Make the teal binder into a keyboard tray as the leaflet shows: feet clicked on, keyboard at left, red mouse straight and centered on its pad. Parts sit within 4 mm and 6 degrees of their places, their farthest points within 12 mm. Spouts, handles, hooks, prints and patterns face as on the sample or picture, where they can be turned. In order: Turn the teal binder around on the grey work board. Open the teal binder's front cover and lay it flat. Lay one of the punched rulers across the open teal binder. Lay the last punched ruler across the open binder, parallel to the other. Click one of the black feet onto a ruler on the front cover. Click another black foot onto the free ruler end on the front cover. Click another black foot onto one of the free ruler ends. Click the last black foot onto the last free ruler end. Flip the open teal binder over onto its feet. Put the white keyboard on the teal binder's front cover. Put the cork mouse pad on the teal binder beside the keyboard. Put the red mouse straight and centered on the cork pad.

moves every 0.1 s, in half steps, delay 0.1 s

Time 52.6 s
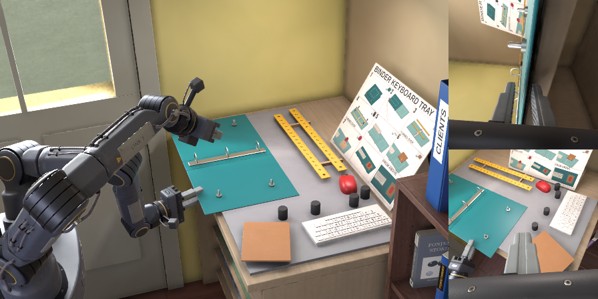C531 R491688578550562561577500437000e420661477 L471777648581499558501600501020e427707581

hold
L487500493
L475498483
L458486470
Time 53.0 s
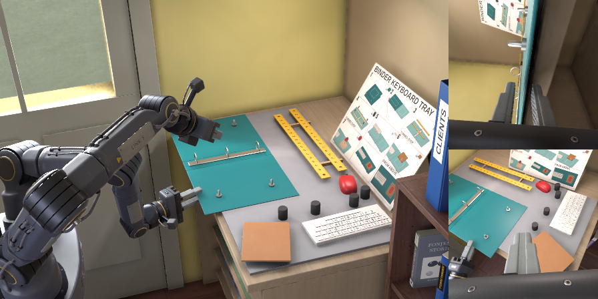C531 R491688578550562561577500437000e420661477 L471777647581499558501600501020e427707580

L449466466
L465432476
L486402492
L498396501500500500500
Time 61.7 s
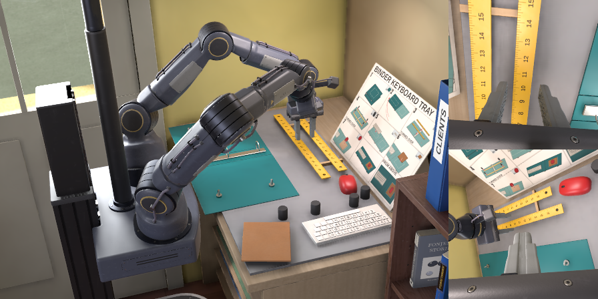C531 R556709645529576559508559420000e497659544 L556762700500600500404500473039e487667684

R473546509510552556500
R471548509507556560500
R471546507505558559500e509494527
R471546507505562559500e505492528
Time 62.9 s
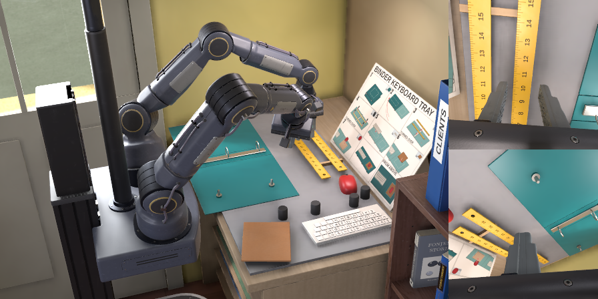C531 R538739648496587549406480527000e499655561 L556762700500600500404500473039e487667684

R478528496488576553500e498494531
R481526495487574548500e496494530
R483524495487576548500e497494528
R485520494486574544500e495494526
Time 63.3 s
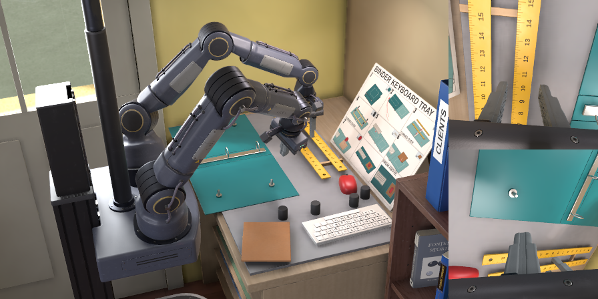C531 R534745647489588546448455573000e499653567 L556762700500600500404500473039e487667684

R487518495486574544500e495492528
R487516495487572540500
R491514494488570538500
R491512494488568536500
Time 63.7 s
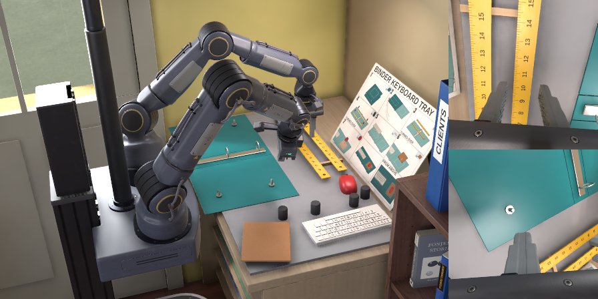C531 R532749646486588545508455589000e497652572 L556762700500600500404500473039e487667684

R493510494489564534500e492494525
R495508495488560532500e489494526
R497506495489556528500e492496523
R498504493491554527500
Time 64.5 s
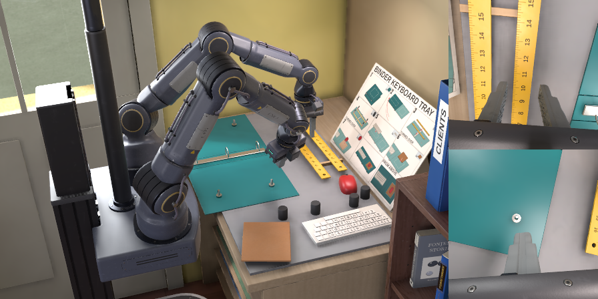C531 R531752644486588545584487553000e494650579 L556762700500600500404500473039e487667684

R499500496496532514500
R501500498497526512500
R501500498497520510500
R499500498498514506500
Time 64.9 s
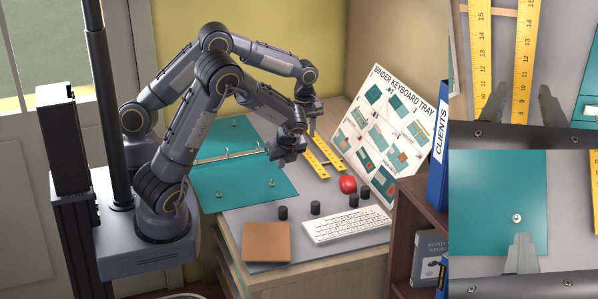C531 R532753644487588545594497533000e492649581 L556762700500600500404500473039e487667684

R499498498497510503500
hold
hold
hold
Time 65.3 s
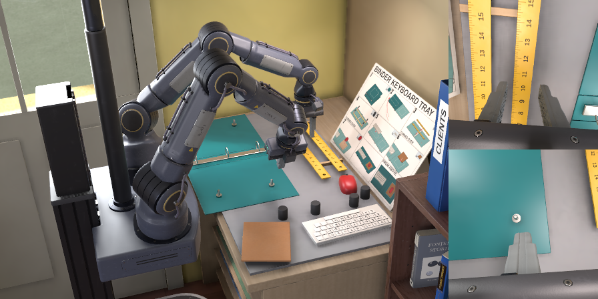C531 R532753643487589545596500527000e492648582 L556762700500600500404500473039e487667684

L498512499500498500500
L501528498
L501546498
L499554498
L499550498
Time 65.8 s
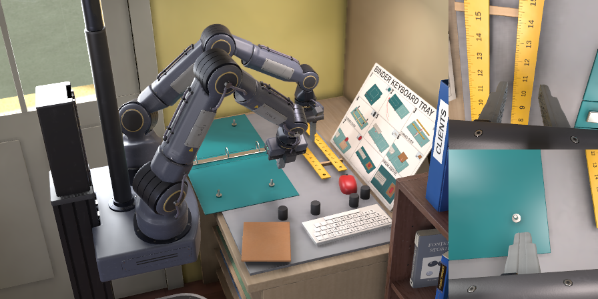C531 R532753643487589545596500527000e492649582 L556768700500600500404500472039e490670684

L498536499
L498516499
hold
hold
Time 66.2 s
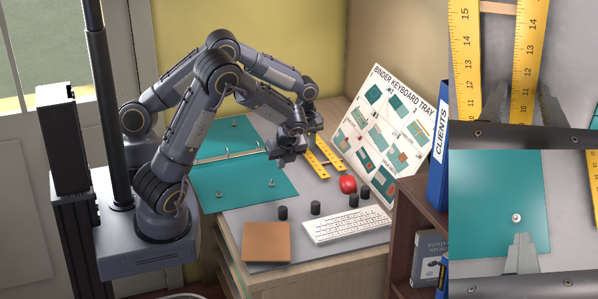C531 R532753643487589545596500527000e492648582 L556776699500600500404500472039e492674685

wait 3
L499498498
hold
hold
L498498499
hold
L498498499500500500485
hold
hold
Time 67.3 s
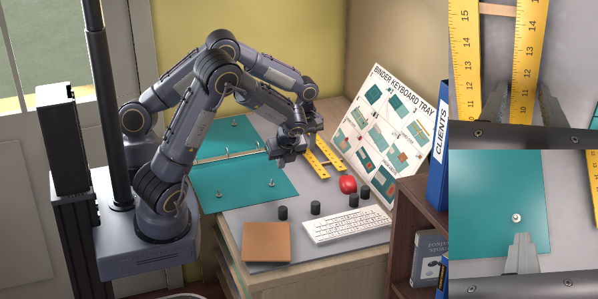C531 R532753643487589545596500527000e492649582 L556776699500600500404500472039e492673684

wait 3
L498498499500500500494
hold
hold
L498492499
L496482499500496500500
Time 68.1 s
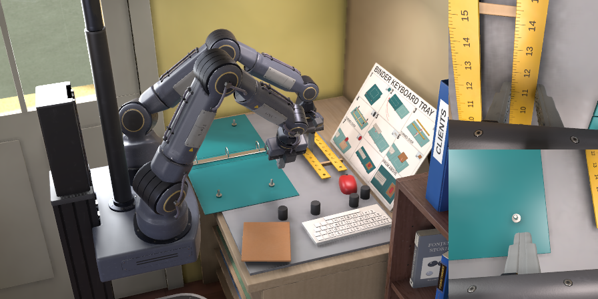C531 R532753643487589545596500527000e492649582 L556776699500600500404500472029e492673685

L490470497500488500500
L484466498500482500500
L480466497500474500500
L476472496500468500500
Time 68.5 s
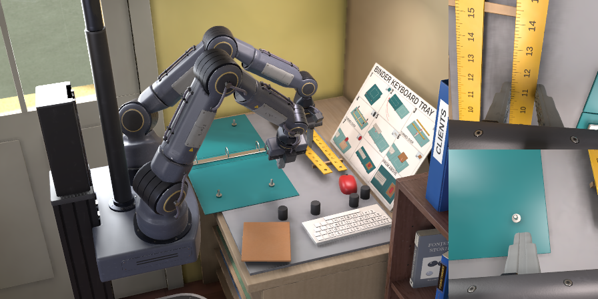C531 R532753643487589545596500527000e492648582 L555771699500600500406500465029e490670684

L476478498502464501500
L475482500502464501500
L475488500500462500500e490486483
L477494500500462500500e492490483
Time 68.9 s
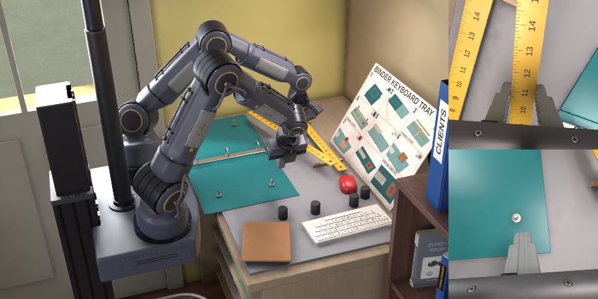C531 R532753643487589545596500527000e492649582 L550766698500600500418500442029e486665681

L477498502500462500500e493492486
L476498504500464500500
L478498507500464500500
L478498507500464500500
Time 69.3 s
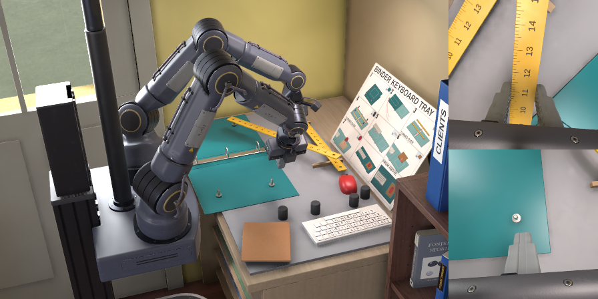C531 R532753643487589545596500527000e492649582 L545765699500600500438500422029e483662678

L478498507500462500500
L478498507500462500500
L477498509499464502500
L479498509500462500500
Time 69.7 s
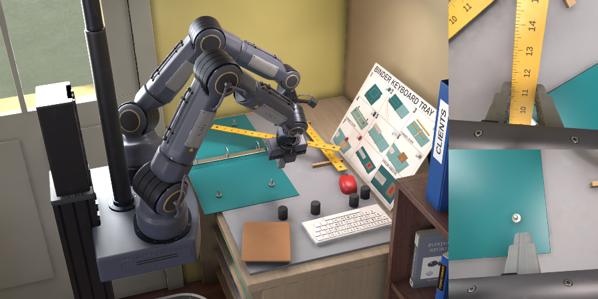C531 R532753643487589545596500527000e492649582 L541765700500600500458500409029e482660677

L479498511502464501500
L479498511500464500500
L479498509500464500500
L480498511500462500500e500500485
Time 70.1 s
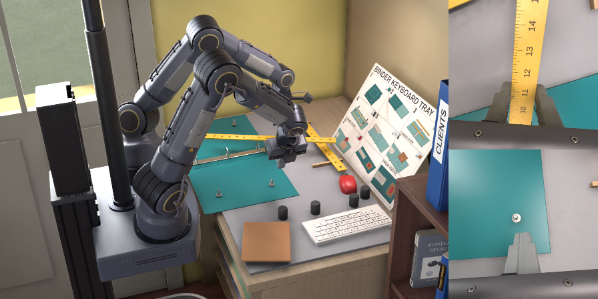C531 R532753643487589545596500527000e492649582 L537765703500600500488500401029e480659675

L479498511500462500500
L479500511500462500500
L478498513500464500500
L480498513500464500500
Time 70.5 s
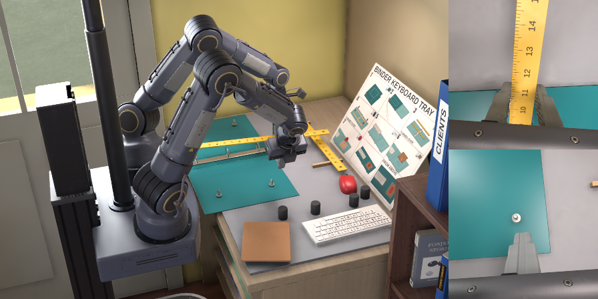C531 R532753643487589545596500527000e492649582 L532765705500600500517500401029e479658673

L480498513500462500500
L480498511500462500500
L480498511500464500500
L480498511500464500500
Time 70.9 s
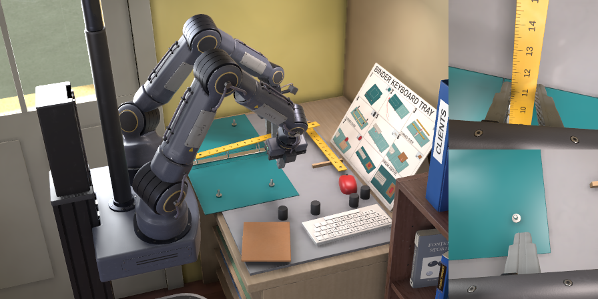C531 R532753643487589545596500527000e492649582 L529765708500600500544500410029e479658672

L480498511500464500500
L480500511500462500500
L480500511500462500500e505506487
L482498512500462500500
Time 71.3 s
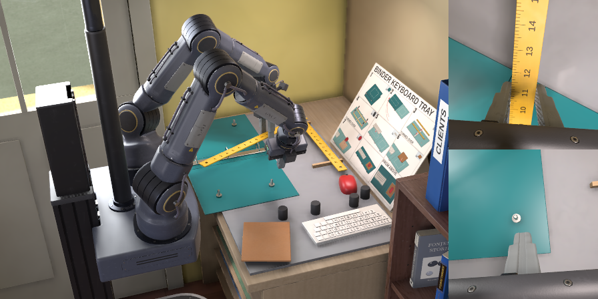C531 R532753643487589545596500527000e492649582 L525765710500600500564500423029e478657671

L483498510499464502500
L483498510499464502500
L483498508500464500500
L483498508500464500500
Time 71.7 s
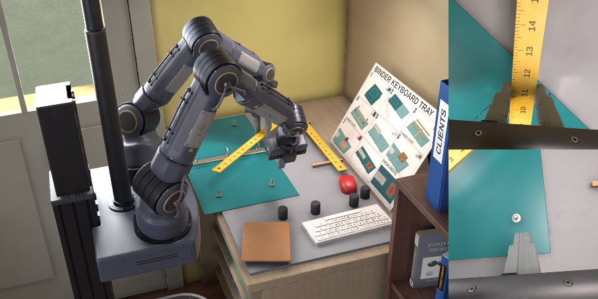C531 R532753643487589545596500527000e492649582 L521765713500600500585500447029e479658669

L484498506500462500500
L486498507500462500500
L488498505502464501500
L488500505502464501500
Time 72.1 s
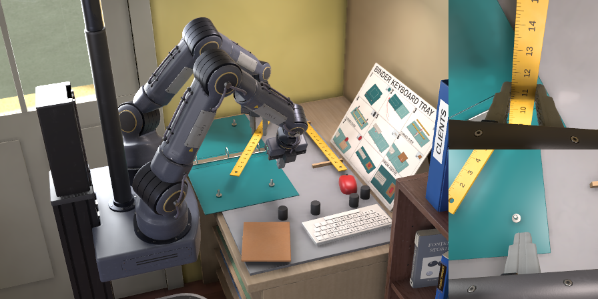C531 R532753643487589545596500527000e492649582 L519765715500600500595500469029e479659667

L489500503500464500500
L488498505500462500500e509510488
L491498504500464500500e510510484
L493498502500466500500e510510486
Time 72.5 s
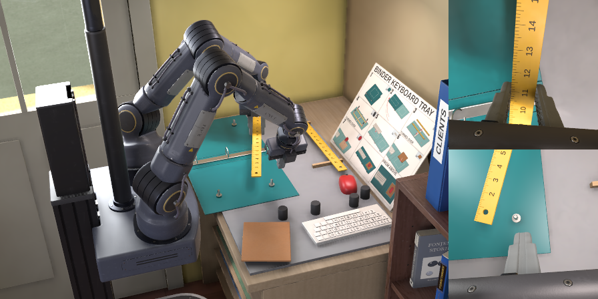C531 R532753643487589545596500527000e492649582 L516765716500600500600500500029e480660664

L494498500500470500500
L496498501501476498500
L498498499501484498500
L498498499500490500500
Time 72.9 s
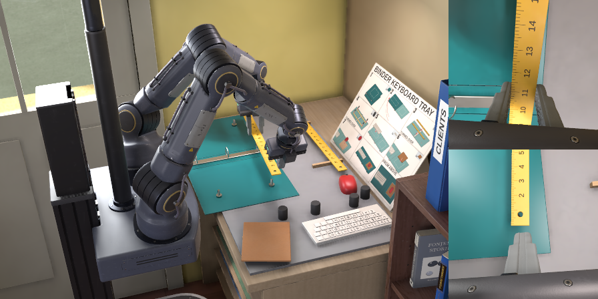C531 R532753643487589545596500527000e492649582 L515765717500600500598500522029e481661662

L498500499500494500500
hold
hold
hold
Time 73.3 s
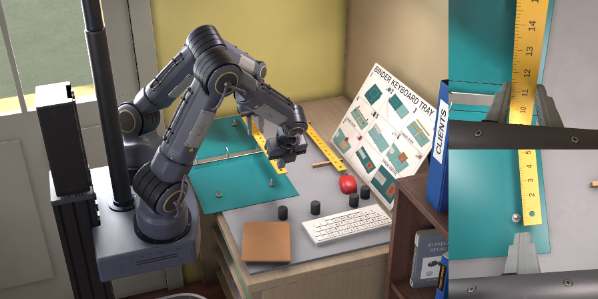C531 R532753643487589545596500527000e492649582 L515765717500600500596500527029e482662661

hold
L490498497
L482500497
L470502494
L463506492
L469516492
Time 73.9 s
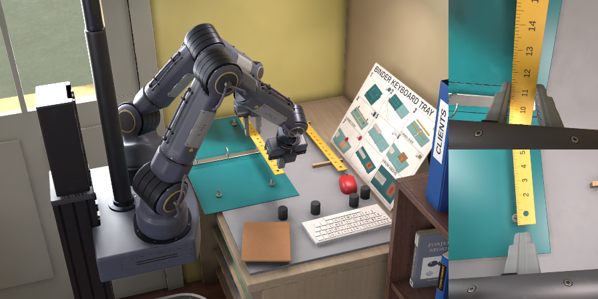C531 R532753643487589545596500527000e492649582 L512766716500600500596500527029e480660661

L481526495
L490528497
L496524499500498500500
L498520499
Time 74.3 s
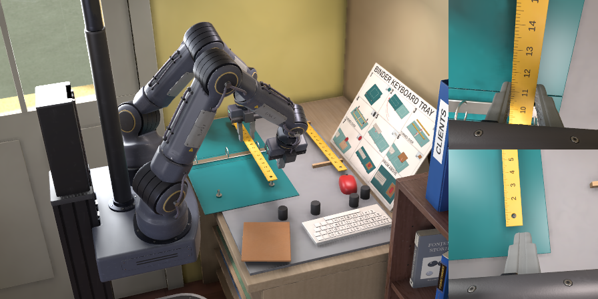C531 R532753643487589545596500527000e492649582 L508771715500600500596500527029e480660662

L498518499
L498516499e514514502
L498512499
L498506499
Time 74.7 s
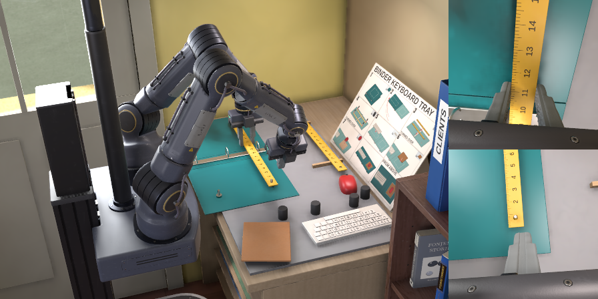C531 R532753643487589545596500527000e492649582 L508775715500600500596500528029e483663663

hold
hold
L498500499500500500510
hold
L498498499
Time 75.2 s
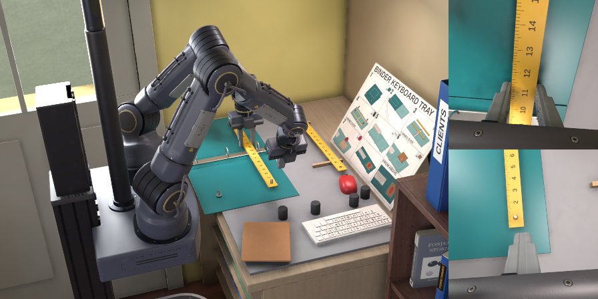C531 R532753643487589545596500527000e492649582 L508776715500600500596500528029e484663664

hold
hold
hold
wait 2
R488498497 L498486499
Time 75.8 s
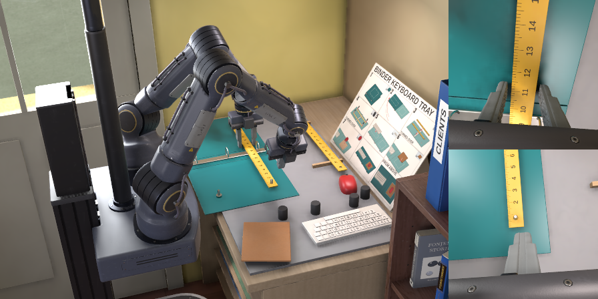C531 R532753643487589545596500527000e492649582 L508776715500600500596500528039e484663663

R475498493 L498468499
R454498488 L500440500500502500500
R437500481502500501500 L502424499500508500500
R417498476 L511434497499520502500
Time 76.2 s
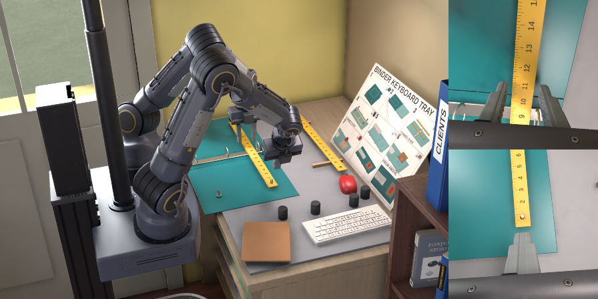C531 R529753642487589545596500527000e489647580 L508772715500600500596500528039e480660662

R408498474 L519460497499530504500
R404498473 L523480498498536506500
R406498473 L521492497498536506500
R415498476499500502500 L521496497499536504500e511508505
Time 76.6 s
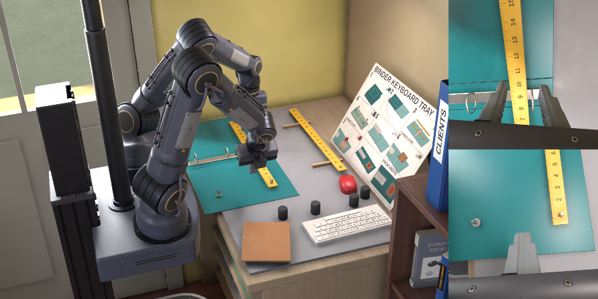C531 R508753637487588546596500527000e479643572 L512759714497600500600503508039e476657661

R425498478 L522498495499538504500
R448498484 L524498496499538504500
R467500491 L524496496499538504500
R483500495 L523496498499536504500
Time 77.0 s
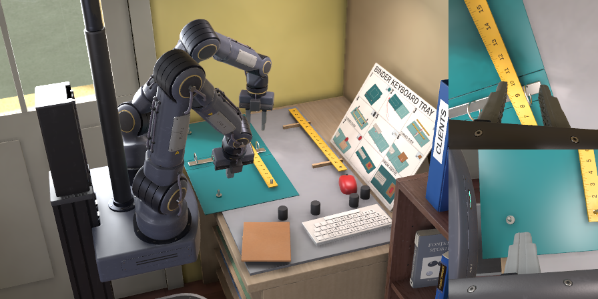C531 R493752633487588546596500527000e471641564 L517759714494600500598506480039e478658663

L521498497499536504500
L522498495499536504500
L524496496497538503500
L523498498499536504500
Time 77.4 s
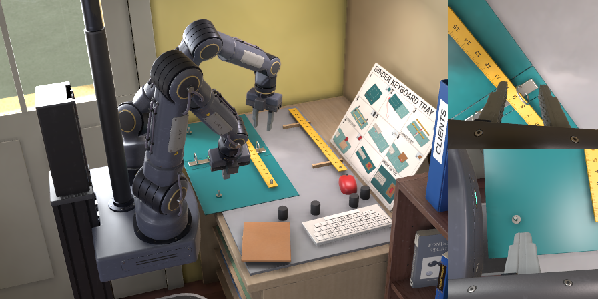C531 R491753632487588546596500527000e470641563 L521759713491600501590509457039e480659665

L523498498499536504500
L524498496499538504500
L523498498499538504500
L523498498499536504500e515514504
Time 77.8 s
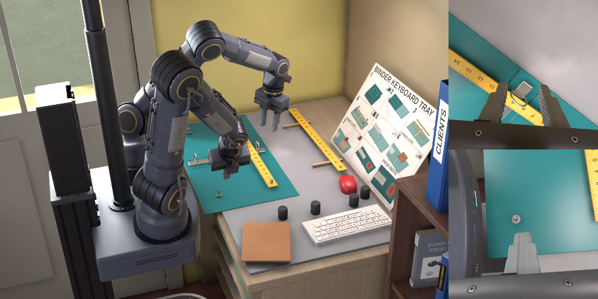C531 R491753632487588546596501527000e470641563 L527758712488599503572511431039e482661667

L523498498498536506500e516516502
L524498496499536504500e513514505
L523498498499538504500
L524498496497538503500
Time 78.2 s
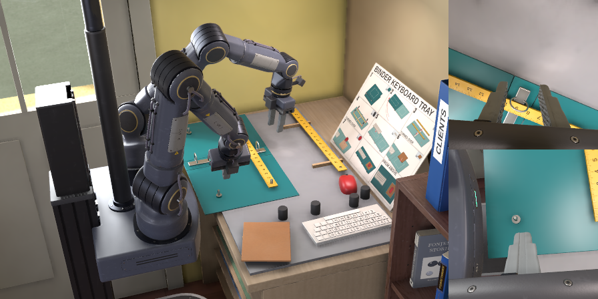C531 R491753632487588545596501527000e470641563 L533758712486599506551512415039e484663668

L523500498499536504500
L523500498499536504500
L526498496499538504500
L526500496499536504500
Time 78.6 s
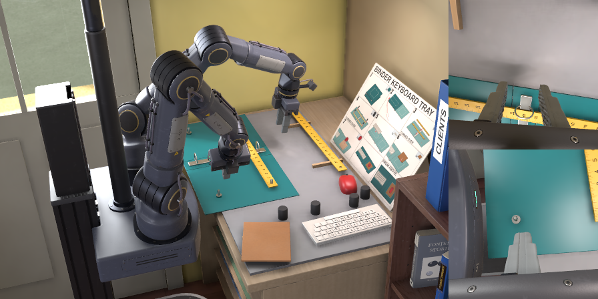C531 R491753632487588546596501527000e470641563 L538758711485598509525513404039e487666670

L525500498499536504500
L523500498499538504500
L524500496499538504500
L526500496499538504500
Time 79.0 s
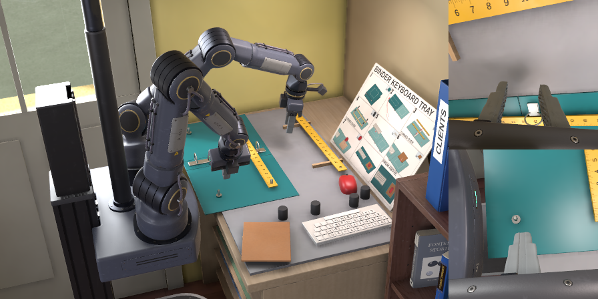C531 R491753632487588546596501527000e470641563 L544758711485598512497512401039e489668672

L525500498497536503500e516518502
L525500498499536504500e516520502
L526502496499536504500e513518505
L526502496499536504500e513518507
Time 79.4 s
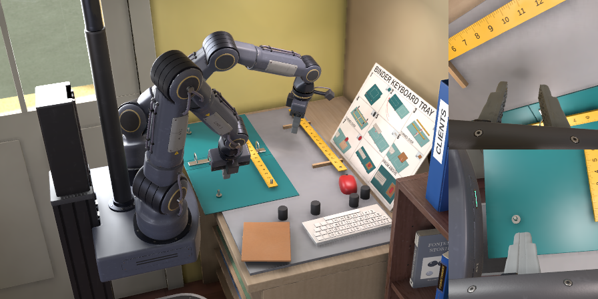C531 R491753632487588546596501527000e470641563 L550759710485598515470510405039e492672672

L525500498499538504500e513516507
L526500496499538504500e513518507
L526502496499536504500e513518507
L526502496499536504500e513520505
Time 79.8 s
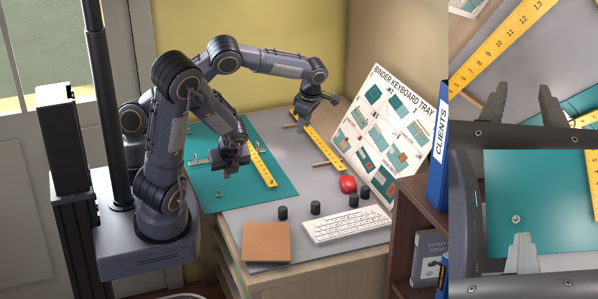C531 R491752632487588546596501527000e470641563 L555759710486597518447508416039e494675674

L525502498499536504500
L525502498499536504500
L526502496497536503500
L526502494499538504500
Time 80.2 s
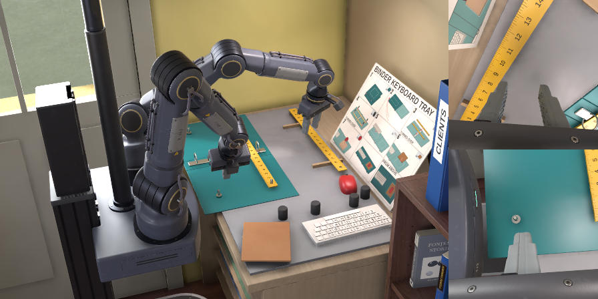C531 R491753632487588546596501527000e470641563 L562760709489597521424505435039e496679675

L528504497499538504500
L528502497499538504500
L525502498499534504500
L517502496499526502500
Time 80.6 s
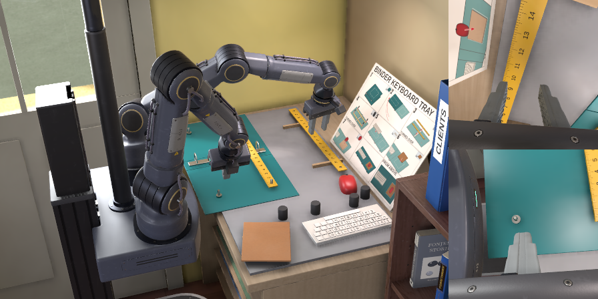C531 R491753632487588546596501527000e470641563 L567761708491597523410502456039e499684677

L511500497499518502500
hold
hold
L498500501
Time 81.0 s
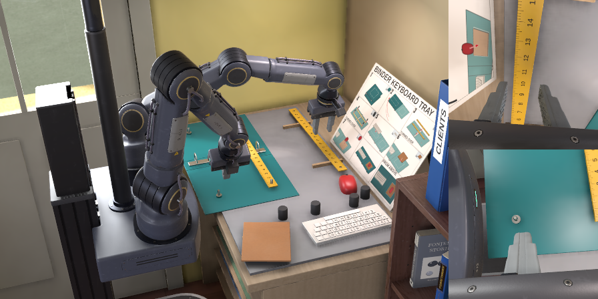C531 R491753632487588546596501527000e470641563 L571761707493597524404500472039e500686678

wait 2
L498498499
L498500499
L497510503
L495526505498502499500
L492544508
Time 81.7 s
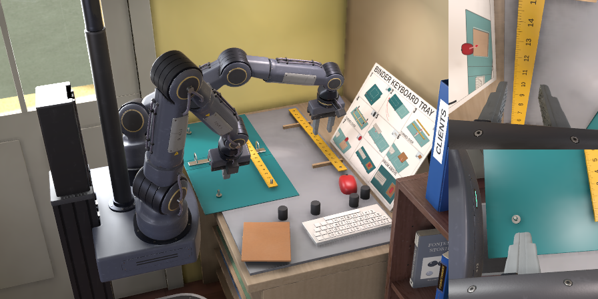C531 R491753632487588546596501527000e470641563 L571762708493597524404500472039e500687678

L492556508
L494548507
L495534503
L498516501
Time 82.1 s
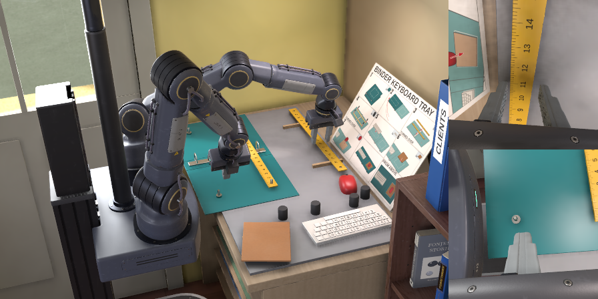C531 R491753632487588546596501527000e470641563 L570773709493597523404499473039e502690679

hold
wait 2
L498498499500500500485
hold
hold
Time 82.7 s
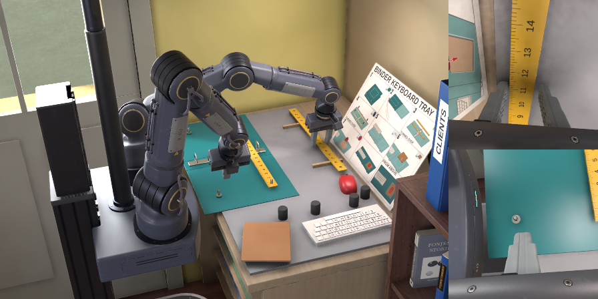C531 R491753632487588546596501527000e470641563 L570775710493597523404500473039e502691679

hold
hold
hold
L498500501501500498494
hold
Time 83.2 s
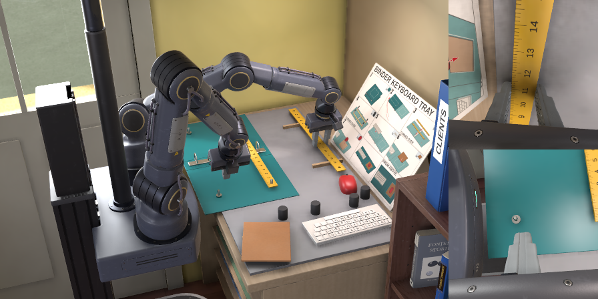C531 R491753632487588546596501527000e470641563 L570775710493597523404500473029e502691679

hold
hold
L496492499
L494484498500498500500
L490470497500490500500
